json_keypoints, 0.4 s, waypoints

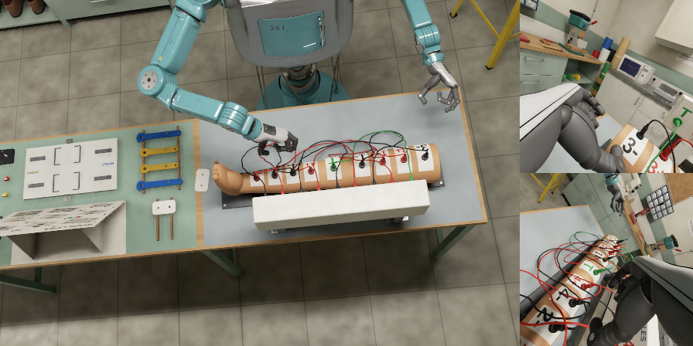R 487 -83 256, 32 0 -95, -1 100 0, 37, tips 15 11 113, 15 83 114, 6 43 74. L 382 408 201, 80 -46 -39, -51 -86 -3, 37, tips 14 -11 113, 15 -83 115, 7 -43 74. Base. Camera 1070 14 1808, -32 -10 -94, 8 99 -13
{"right": {"points": [448.4, -83.8, 369.6, 487.2, -111.9, 256.0, 486.9, -55.0, 256.1], "thumb": [14.7, 11.3, 113.0], "index": [14.9, 82.9, 113.9], "middle": [6.2, 43.4, 74.2]}, "left": {"points": [286.4, 463.7, 247.8, 367.4, 383.7, 200.4, 396.5, 432.6, 201.9], "thumb": [14.2, -11.1, 113.3], "index": [15.0, -82.8, 114.6], "middle": [6.6, -43.3, 73.8]}, "base": [0.0, 0.0, 0.000]}

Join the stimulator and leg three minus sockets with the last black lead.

{"right": {"points": [433.3, -89.4, 369.8, 471.8, -117.7, 256.1, 471.4, -60.6, 256.1], "thumb": [14.1, 11.1, 113.3], "index": [14.9, 83.0, 114.0], "middle": [6.2, 43.8, 73.7]}, "left": {"points": [287.4, 463.7, 247.4, 368.4, 383.7, 199.9, 397.4, 432.5, 201.4], "thumb": [15.2, -11.1, 113.3], "index": [15.0, -82.8, 114.7], "middle": [6.6, -44.0, 73.3]}}
